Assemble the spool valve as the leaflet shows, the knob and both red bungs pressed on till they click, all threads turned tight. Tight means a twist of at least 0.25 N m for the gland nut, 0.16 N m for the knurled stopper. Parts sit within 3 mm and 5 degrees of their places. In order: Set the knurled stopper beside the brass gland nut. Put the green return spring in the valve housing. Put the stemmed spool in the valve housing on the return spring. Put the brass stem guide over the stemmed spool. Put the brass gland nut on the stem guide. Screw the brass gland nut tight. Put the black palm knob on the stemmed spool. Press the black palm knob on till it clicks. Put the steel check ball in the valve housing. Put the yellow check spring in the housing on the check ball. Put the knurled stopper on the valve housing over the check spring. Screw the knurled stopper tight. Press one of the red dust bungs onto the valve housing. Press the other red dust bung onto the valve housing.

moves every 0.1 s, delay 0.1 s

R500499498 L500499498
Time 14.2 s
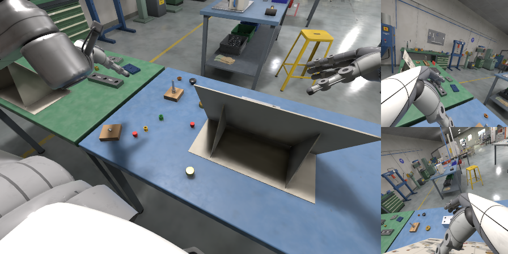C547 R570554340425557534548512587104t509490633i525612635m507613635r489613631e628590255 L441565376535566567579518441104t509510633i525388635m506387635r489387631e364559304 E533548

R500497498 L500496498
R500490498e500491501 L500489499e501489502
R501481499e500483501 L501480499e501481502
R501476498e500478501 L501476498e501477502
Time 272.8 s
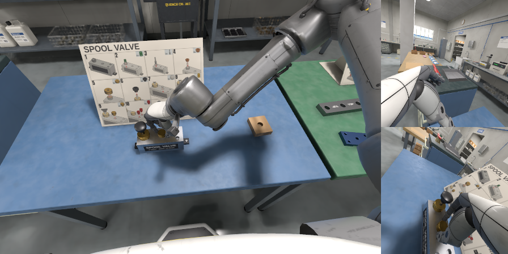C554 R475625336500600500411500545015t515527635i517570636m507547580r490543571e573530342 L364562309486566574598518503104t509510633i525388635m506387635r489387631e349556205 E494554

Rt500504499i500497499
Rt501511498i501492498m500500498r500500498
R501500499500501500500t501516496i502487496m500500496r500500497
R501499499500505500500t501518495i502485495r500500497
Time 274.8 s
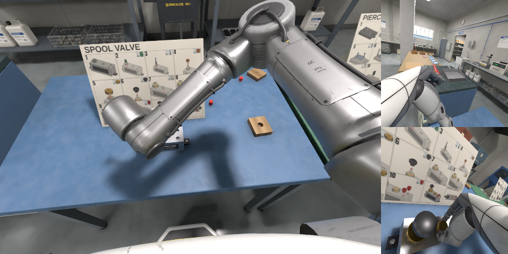C554 R476625336500600500552500585012t515530634i516568635m507548568r489546560e541546343 L364563309486566574598518503104t509510633i525388635m506387635r489387631e349556205 E494554

Rt502517495i503484495
Rt502517495
Rt501517495
Rt501513497i502488496
Rt500504499i500496499
R500499499500496500500t500499500i499500500
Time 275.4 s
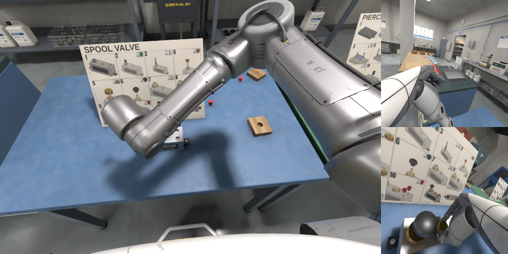C554 R476625337500600500552500585013t515529634i517569636m507548568r489546560e540546343 L364563310486566574598518503104t509510633i525388635m506387635r489387631e349556205 E494554

R500499500500477500500i500501500
R500499500500457501500t500499500e526484503
R501499499500448501500t500499500i501501500
R502499498500446501500t500497500i500503500e544485502
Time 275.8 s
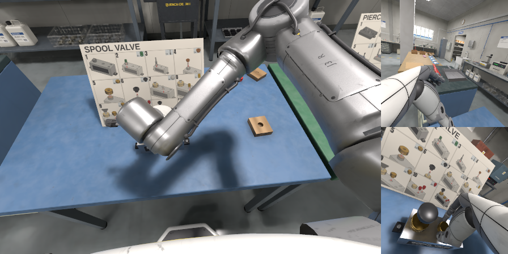C554 R475625337501600500501500600016t515527635i517570636m507548568r489546560e550540344 L364562309486566574598517503104t509510633i525388635m506387635r489387631e349556205 E494554

R502499498500445501500t500497500e548484500
R502500498500445501500
R502499498499446501500t500499500i500502500m500500501r500499501e544486495
R502499498499449501500t501502500m500499506r500498505
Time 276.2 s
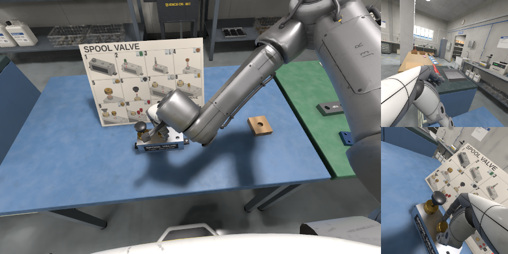C554 R475625336502600500427501569020t514524635i517573636m507548568r489546561e568533343 L364562309486566574598518503104t509510633i525388635m506387635r489387631e348556205 E494554

R502498498499468502500m500498508r500499506e519488496
R502498499499489502500t500503500m499498508r501499506
Ri499500500m499500506r501499506
hold
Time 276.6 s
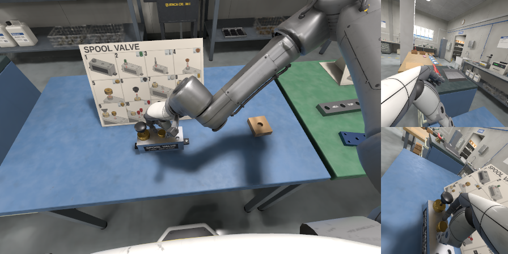C554 R475625336500600500411500545017t515527635i517574636m507546577r489544568e573530342 L364562309486566574598517503104t509510633i525388635m506387635r489387631e349556205 E494554

Rt500502500i499498500m500501503r500499503
Ri500494500
R501500499i500493500
Ri500493500
